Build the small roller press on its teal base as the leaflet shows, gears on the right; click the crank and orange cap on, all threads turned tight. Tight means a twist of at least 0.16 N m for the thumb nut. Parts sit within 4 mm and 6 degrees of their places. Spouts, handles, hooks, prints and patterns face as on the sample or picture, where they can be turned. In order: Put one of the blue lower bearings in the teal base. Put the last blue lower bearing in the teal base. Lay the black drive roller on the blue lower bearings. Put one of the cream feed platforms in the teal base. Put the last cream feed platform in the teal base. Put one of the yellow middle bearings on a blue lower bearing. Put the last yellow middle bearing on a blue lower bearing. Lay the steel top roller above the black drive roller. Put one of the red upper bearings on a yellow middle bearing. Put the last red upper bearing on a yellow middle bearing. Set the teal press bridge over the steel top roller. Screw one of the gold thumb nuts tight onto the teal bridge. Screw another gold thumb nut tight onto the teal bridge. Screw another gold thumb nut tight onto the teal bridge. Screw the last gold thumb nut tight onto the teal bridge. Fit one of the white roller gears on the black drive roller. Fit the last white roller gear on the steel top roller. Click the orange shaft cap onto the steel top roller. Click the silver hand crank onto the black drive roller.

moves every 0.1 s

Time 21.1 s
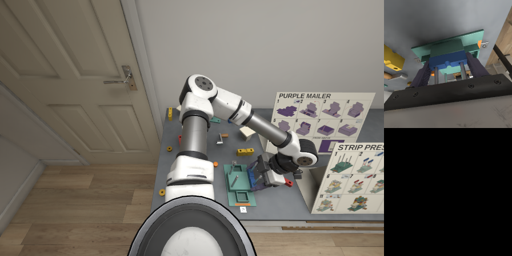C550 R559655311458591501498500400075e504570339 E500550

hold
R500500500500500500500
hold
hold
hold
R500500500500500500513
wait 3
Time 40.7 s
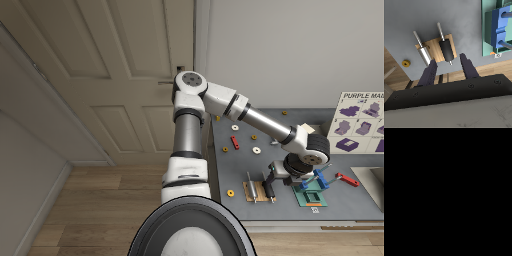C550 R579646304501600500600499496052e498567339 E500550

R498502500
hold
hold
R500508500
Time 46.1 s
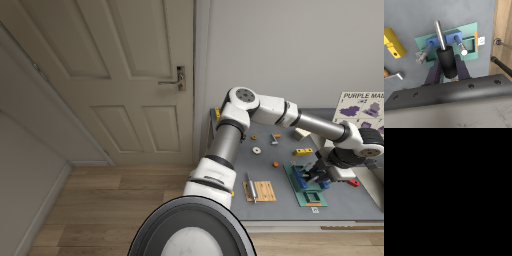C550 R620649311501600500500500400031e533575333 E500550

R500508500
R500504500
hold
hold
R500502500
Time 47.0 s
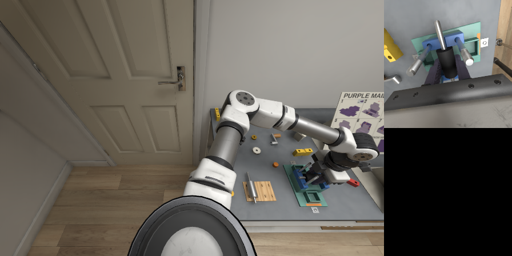C550 R620654311501600500500500400031e534578333 E500550

hold
hold
R500501500500500500513
hold
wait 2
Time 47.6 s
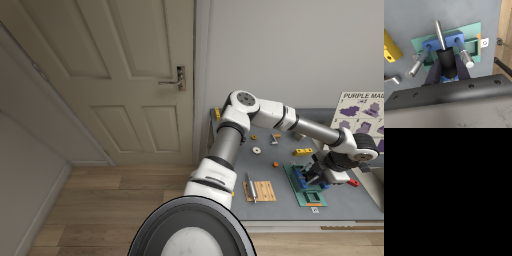C550 R620654311500600500500500400032e534578333 E500550

hold
hold
hold
hold
R500488500
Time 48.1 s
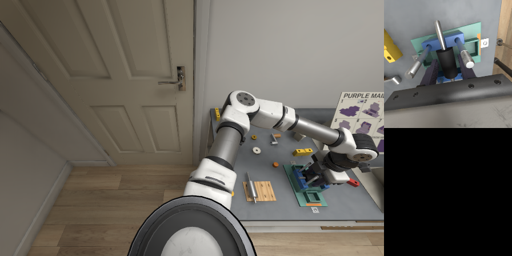C550 R620654311500600500500500400044e534578333 E500550

R500475500
R500461500
R499454500499500500536
R497449505500499500500e493478501
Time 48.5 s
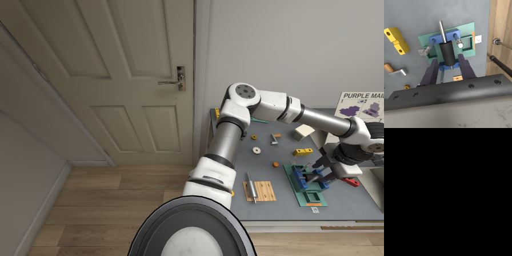C550 R620639311501600500500500400044e532571333 E500550

R493453512501498499500
R483469526502494498500
R474486541502490497500
R469497549503487496500
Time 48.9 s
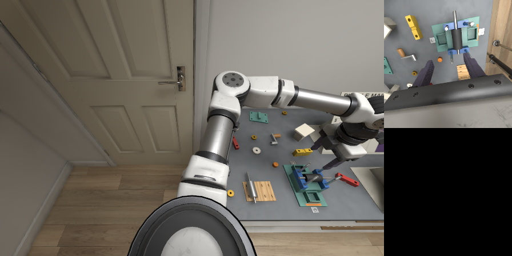C550 R613626322504600502508502400074e522564336 E500550

R468500551503487496500
R469500550503488496500
R469500550503488496500
R469502550503488495500
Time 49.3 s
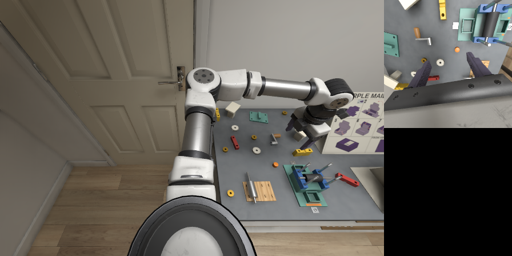C550 R602625340508599507524505403080e505564338 E500550

R468503550503487495500
R469503550503488495500
R469504550503488495500
R469506550503488495500
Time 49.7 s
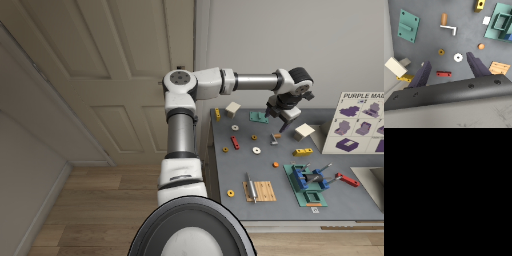C550 R587627364515598514544506410080e490566338 E500550

R469506550503488495500
R469507549502488495500
R469508549502488494500
R469509549503488494500
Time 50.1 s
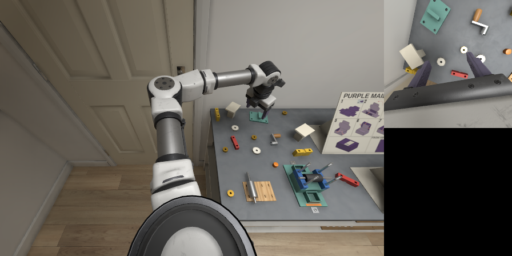C550 R574630385519596520560505420080e480570337 E500550

R469509549502488494500
R470508548502488494500
R472507545502489495500
R478506535502492496500
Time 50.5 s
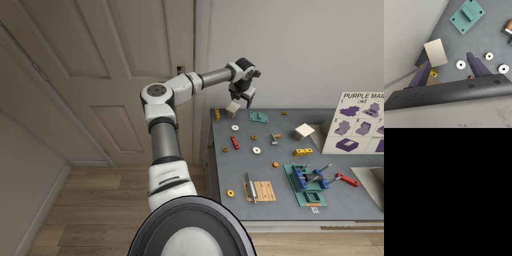C550 R561634406523594526573501431080e476575336 E500550

R484504525502494497500
R491502513
hold
hold
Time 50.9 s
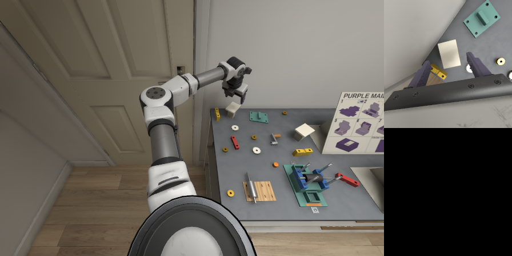C550 R557635412524593529576500435080e475576336 E500550

hold
R501509501500499500500
R502518502
R503524503500499500500
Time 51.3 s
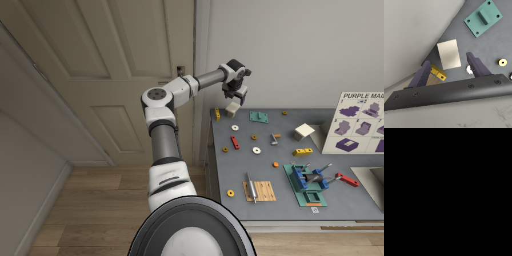C550 R557638413524593529577500436080e475578336 E500550

R503525504500499500500
R503525503500499500500
R504523503
R502520503
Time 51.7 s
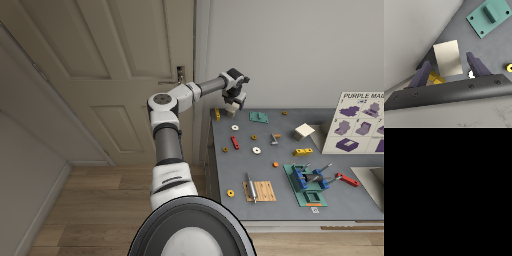C550 R558649414524593529578500437080e478583337 E500550

R502517503
R501511502
hold
hold
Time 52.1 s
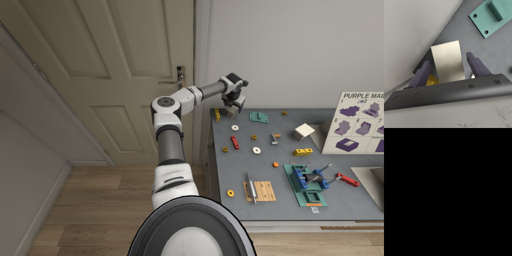C550 R559654415524593529578500437080e480586337 E500550

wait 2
R500500500500500500460
R500500500500500500460
R500500500500500500460
hold
R500500500500500500460
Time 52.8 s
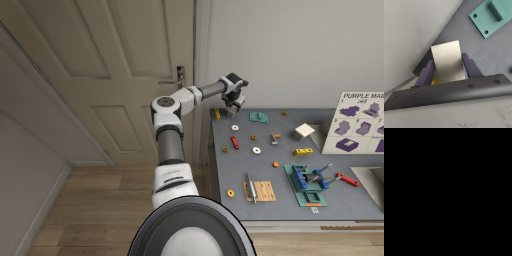C550 R559654415524593529578500437055e480586337 E500550

R500500500500500500460
R500500499500500500490
R500500499500500500490
R500500500500500500490
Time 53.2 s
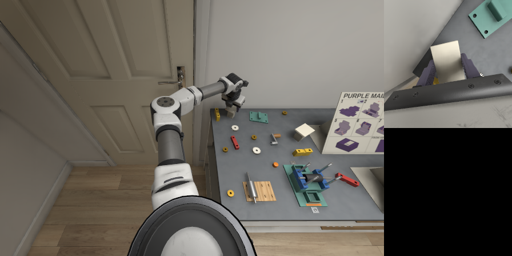C550 R559654415524593529578500437055e480586337 E500550

hold
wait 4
R499489498
R498477496
R500466490500504501500
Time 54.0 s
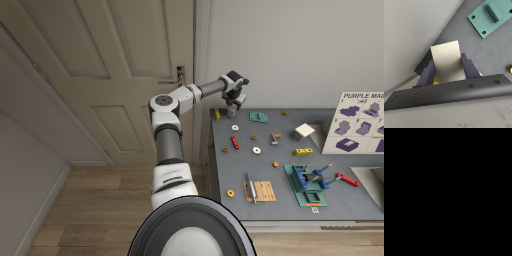C550 R558649414524593529578500437055e478583337 E500550

R505465482499510503500e495484500
R516471470498521507500
R527480459498531510500
R534486453498536510500
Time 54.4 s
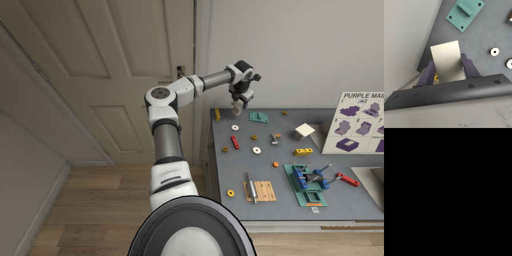C550 R565637402523595521556505418055e479576337 E500550

R534489453497537510500
R533490455497536508500
R530491458497534507500
R527492462497531505500
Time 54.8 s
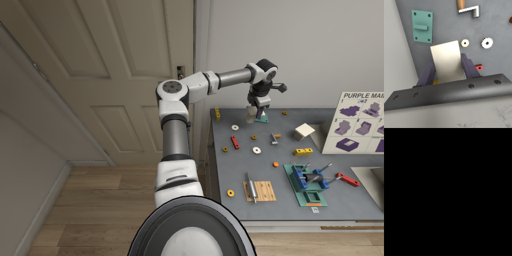C550 R578632383518598507506506400055e487573338 E500550

R525493465496528503500
R527494462496531502500
R531494457495535502500
R530495458495533502500
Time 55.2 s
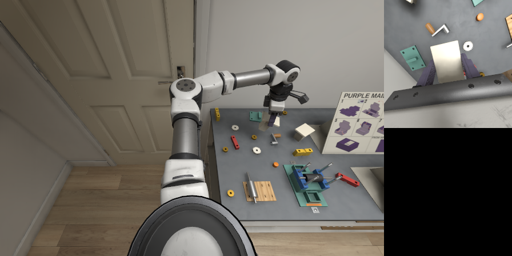C550 R588630369515599496467501406055e497572339 E500550

R527497462495530500500
R526498464495529499500
R527498462495530498500
R531498457494533496500
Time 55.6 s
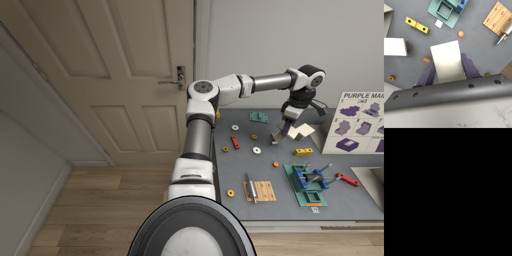C550 R601628350509598481425494434055e509574339 E500550

R534498454493536495500
R534497454492537494500
R531497456492534494500
R524498465493527494500
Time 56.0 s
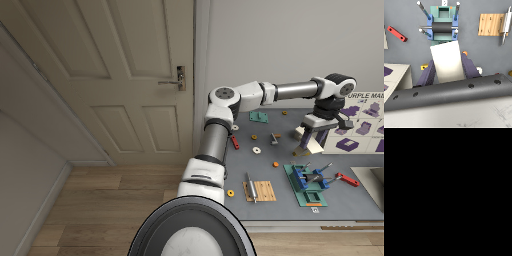C550 R615627331503594467402496481055e525578336 E500550

R517499475495519496500
R509499488498510498500
hold
R500500500
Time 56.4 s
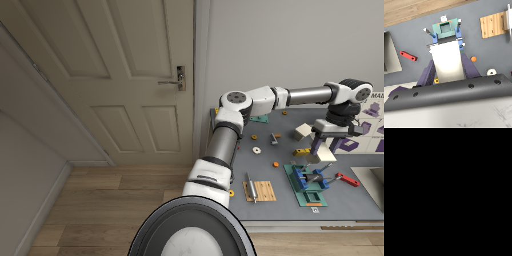C550 R620627324500593463400500500055e531579334 E500550

R500500500
R500501500
R500509501
R499519501
R499529501
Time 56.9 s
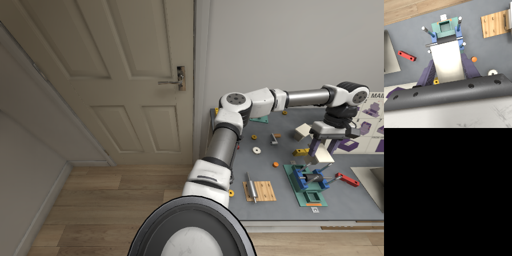C550 R620631325500593463400499499055e531581334 E500550

R500534500500501500500
R500531500
R500524500500500500500
R500517500
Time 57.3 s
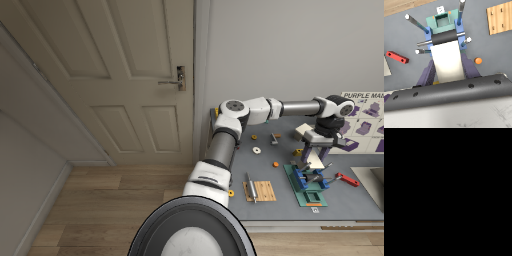C550 R620642325499593463400499500055e531587333 E500550

R500511500
R500505500
hold
hold
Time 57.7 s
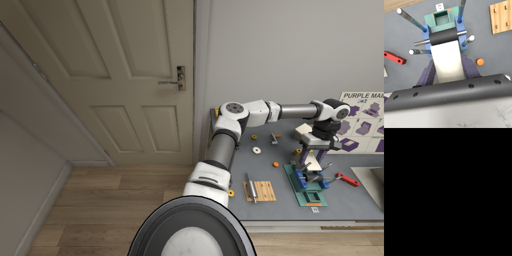C550 R620646324500593462400499500055e531589333 E500550

R500504501
R500508501
R500511501
R500510501
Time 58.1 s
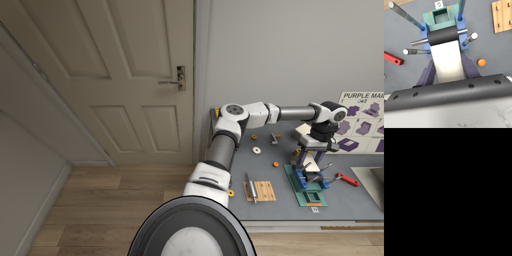C550 R620650324499593462400499500055e531590333 E500550

R500506501
hold
hold
R500500500501500500513
hold
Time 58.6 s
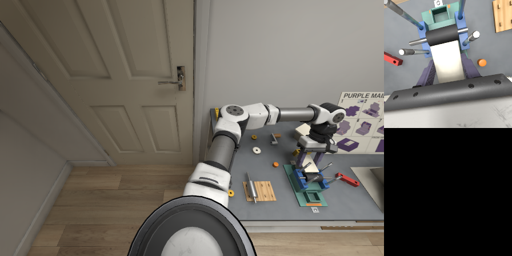C550 R620651324499593462400499500055e531591333 E500550

hold
hold
R500500500
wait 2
R500489503
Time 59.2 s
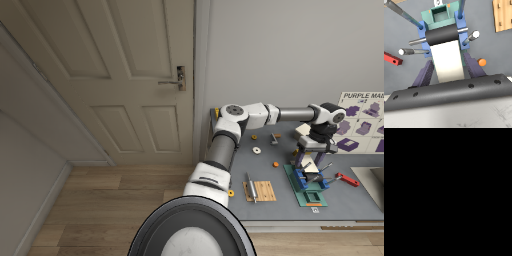C550 R620651325499593463400499500068e531591333 E500550

R501477506
R501463505
R501456503500499500512
R502455505501494500500
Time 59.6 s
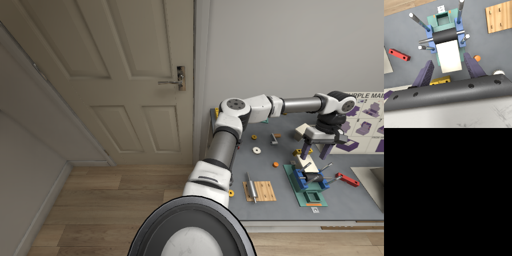C550 R620640326500593463400499500068e531584333 E500550

R504463510502486501500
R508478517503475502500
R511493525505466503500
R513503530506460504500
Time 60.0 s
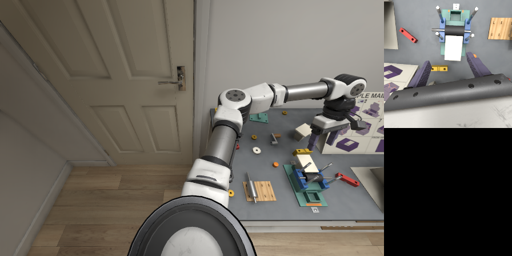C550 R623627334509595469406498466080e530577334 E500550

R514507531506458503500
R514507532505456502500
R513507533504456500500
R513507533503456498500
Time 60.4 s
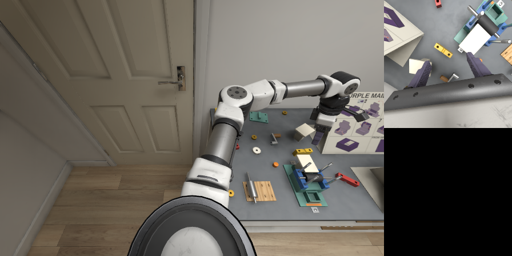C550 R629630347520597486444499417080e530575334 E500550

R513508533502456497500
R514506532501456495500
R514506531501457493500
R512506530501459492500
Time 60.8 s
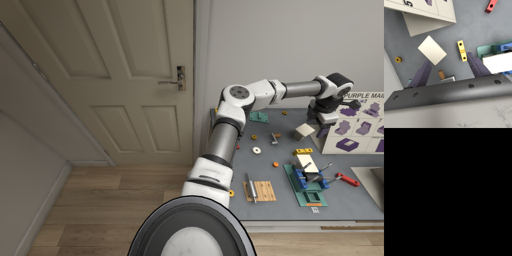C550 R635633361530595504505502400080e531574334 E500550

R510505527500463493500
R508503521500471494500
R505502515500480496500
R503501508500490498500
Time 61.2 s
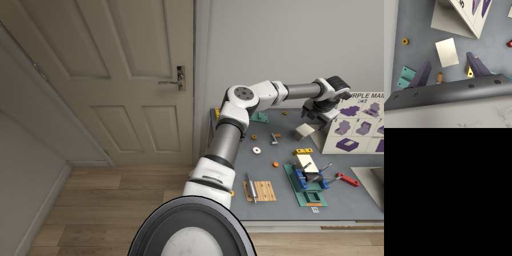C550 R638634370533593518547500412080e533574333 E500550

R501501503
hold
hold
R501508501
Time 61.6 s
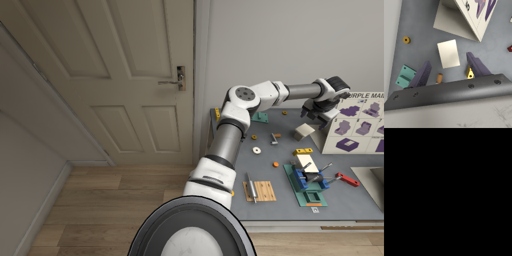C550 R638635371533593519549500413080e533574333 E500550

R502517502
R504524502
R504526502
R504525502
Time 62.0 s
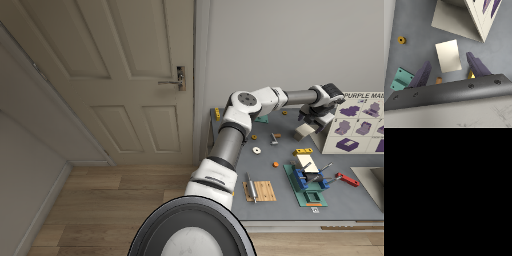C550 R640642371532593518549500413080e536579332 E500550

R504523503
R504520503
R503518502
R502511501
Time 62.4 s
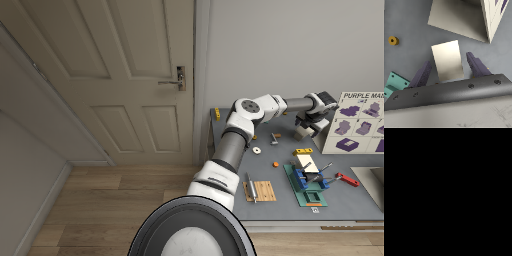C550 R641653372532593518549500413080e539584330 E500550

hold
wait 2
R500500500500500500460
R500500500500500500460
R500500500500500500460
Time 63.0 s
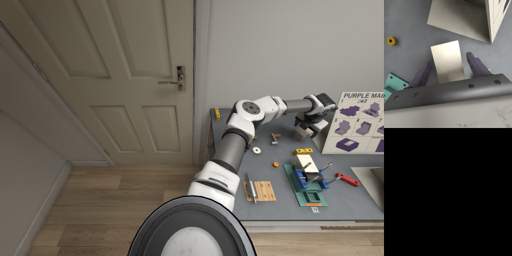C550 R641654373533593519549500413080e539585330 E500550

hold
R500500499500500500460
R500500499500500500460
R500500500500500500490
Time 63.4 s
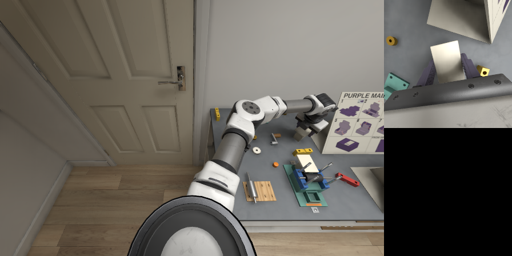C550 R641654373533593519549500413055e539584330 E500550

R500500500500500500490
R500500500500500500490
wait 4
R498489499
R496476497
R494464494500498500500
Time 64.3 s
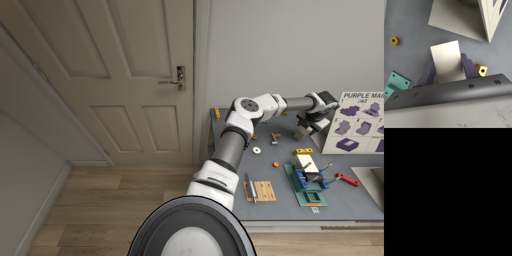C550 R641649372533593519549500413055e537582331 E500550

R493459488500497500500
R491457479499493500500e485475507
R491457470499490501500e486473504
R491457464499487501500
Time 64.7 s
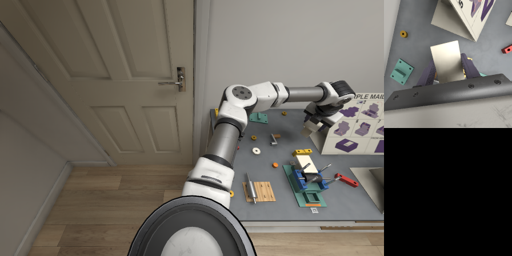C550 R637632364531593521557500418055e531572334 E500550

R490458461498486502500
R490457460498485501500
R489459458499485501500
R489463455499484502500
